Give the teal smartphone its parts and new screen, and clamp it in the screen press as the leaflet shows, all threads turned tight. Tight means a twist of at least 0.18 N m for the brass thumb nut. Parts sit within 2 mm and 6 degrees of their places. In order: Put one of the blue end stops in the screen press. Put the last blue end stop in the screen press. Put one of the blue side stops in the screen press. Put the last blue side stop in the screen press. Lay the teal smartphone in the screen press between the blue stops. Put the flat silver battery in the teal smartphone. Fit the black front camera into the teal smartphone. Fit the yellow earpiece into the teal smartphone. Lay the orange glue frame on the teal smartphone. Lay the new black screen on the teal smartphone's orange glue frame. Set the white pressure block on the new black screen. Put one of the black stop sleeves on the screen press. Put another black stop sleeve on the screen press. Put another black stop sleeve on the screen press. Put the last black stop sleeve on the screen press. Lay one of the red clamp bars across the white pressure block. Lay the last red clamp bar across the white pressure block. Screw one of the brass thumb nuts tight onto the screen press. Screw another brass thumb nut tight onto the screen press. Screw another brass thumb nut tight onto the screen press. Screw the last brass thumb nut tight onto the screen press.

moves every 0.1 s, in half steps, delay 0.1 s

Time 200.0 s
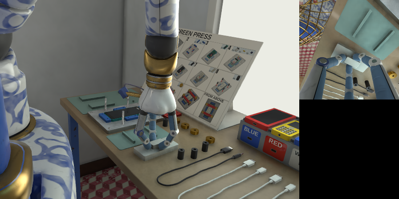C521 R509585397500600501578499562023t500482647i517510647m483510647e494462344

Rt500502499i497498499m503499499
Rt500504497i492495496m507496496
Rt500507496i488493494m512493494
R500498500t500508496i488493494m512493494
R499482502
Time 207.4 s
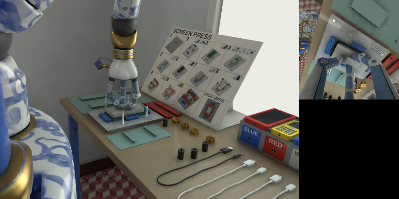C521 R484580444502600502581498558020t500484646i516509647m484510646e492464382

Rt500497500i502501500m499501500
Rt500497500i502502500m498501500
Ri503502500m497502500
Ri502501500
Rt500499500m500500499
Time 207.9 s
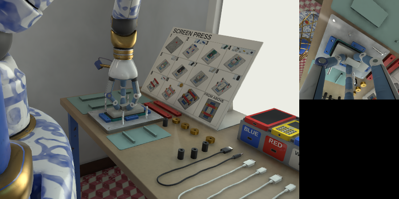C521 R484580444502600502581497558026t500480646i519511647m481511647e492464382

hold
R500494500m501500500
R500484500
R500478500t500499500
R500480500t500498500
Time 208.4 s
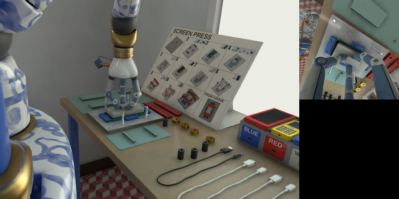C521 R484579444502600502581498558028t500479646i520511647m481511646e492463381

R500486500m499500500
hold
hold
hold
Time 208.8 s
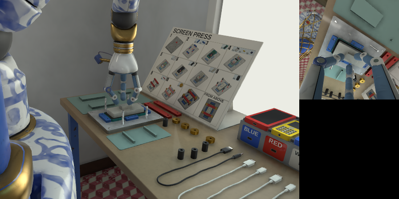C521 R484576444502600502581497558030t500478646i520511647m480511646e491461380

R508490491500498500500i498499499m501500500
R519482480500496500500t500504499i494497498m505497498
R543488457500492500500t500501500i498499500m501499500
R562502437500486500500t500501500i498499500m502499500
